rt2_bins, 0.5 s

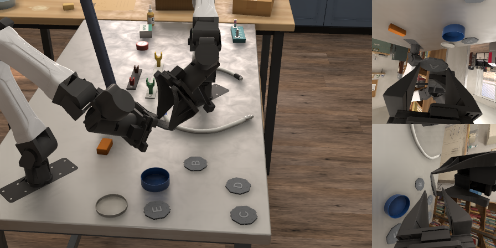R 232 -62 147, 16 87 -47, 7 47 88, 36. L 242 -17 134, -17 -83 -53, 97 -22 4, 62. Camera 1070 -743 838, -61 58 -54, 69 72 -1

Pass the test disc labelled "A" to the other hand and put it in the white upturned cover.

0 129 139 121 129 130 128 133 128 128 128 128 128 128 59
